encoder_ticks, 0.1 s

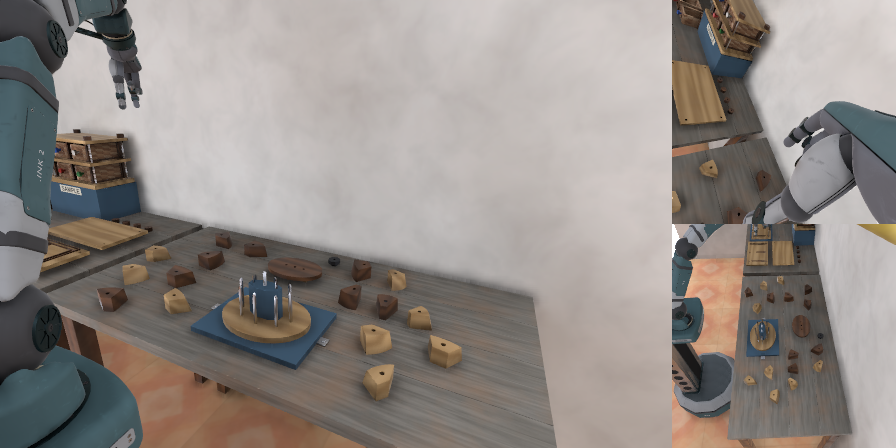R joints -35 24 51 67 2, 564 367 490, -1 2 -100, 84 54 1, 56, tips 15 -2 125, 15 95 126, 6 43 75. Torso joints 596. Base. Camera -87 -432 514, 88 34 -34, 37 -93 3
1655,2324,2633,2810,2074,56,15,-2,125,15,95,126,6,43,75,596,0,0,2048

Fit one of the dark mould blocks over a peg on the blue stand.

1664,2274,2792,2688,2122,53,15,-1,125,15,92,126,6,43,75,596,0,0,2048
